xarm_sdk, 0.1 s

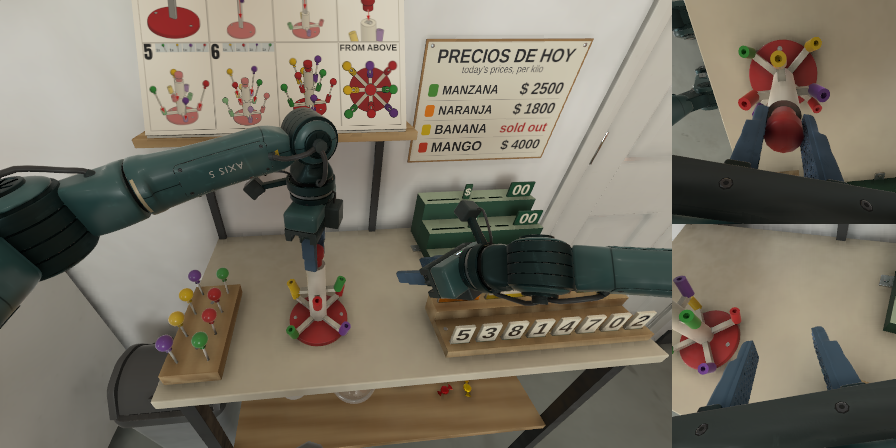R 474 -184 136, 66 39 -64, 51 -86 0, 52. L 481 -1 176, 1 1 -100, 94 -33 0, 30. Base. Head -5 35. Camera 117 -7 500, 81 -7 -58, -8 -100 0
right.set_servo_cartesian([474.3, -183.6, 135.8, -179.8, -50.1, 30.3])
right.set_gripper_position(398)
left.set_servo_cartesian([480.6, -0.7, 175.8, 179.7, -0.4, 70.5])
left.set_gripper_position(234)
base.move(0.0, 0.0, 0.0)
head.move(-4.7, 35.2)

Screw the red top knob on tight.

right.set_servo_cartesian([474.5, -183.4, 135.7, -179.8, -50.1, 30.3])
left.set_servo_cartesian([480.6, 0.4, 175.8, 179.7, -0.4, 43.0])
left.set_gripper_position(189)
base.move(-0.1, -0.1, 0.0)
